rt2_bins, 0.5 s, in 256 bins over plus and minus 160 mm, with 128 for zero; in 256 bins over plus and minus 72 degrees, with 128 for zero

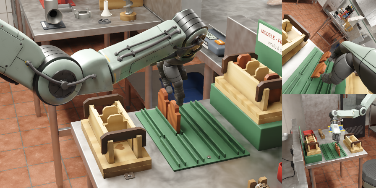R 724 266 111, 17 -1 -98, 3 100 0, 33, tips 20 19 148, 20 91 149, 8 52 89, -13 49 79. Base. Camera 237 -780 694, 31 84 -45, 94 -35 0

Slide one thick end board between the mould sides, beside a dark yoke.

0 128 128 106 128 128 128 200 128 134 128 128 124 128 128 128 128 128 128 128 128 128 128
